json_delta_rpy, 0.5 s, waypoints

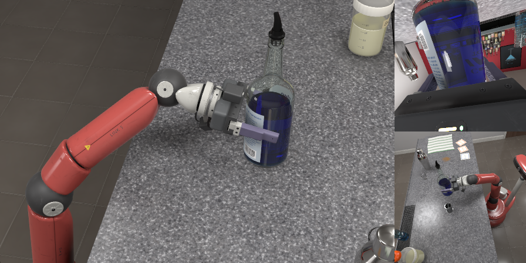R 483 -263 1177, 65 -74 -18, 75 66 0, 91. Camera -195 -970 2028, 42 61 -67, 82 -57 0

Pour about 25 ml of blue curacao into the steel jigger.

{"arm": {"position": {"x": -14.6, "y": -6.9, "z": 2.0}, "rotation": {"roll": -6.2, "pitch": 6.4, "yaw": -0.4}, "grip": 0.74}}
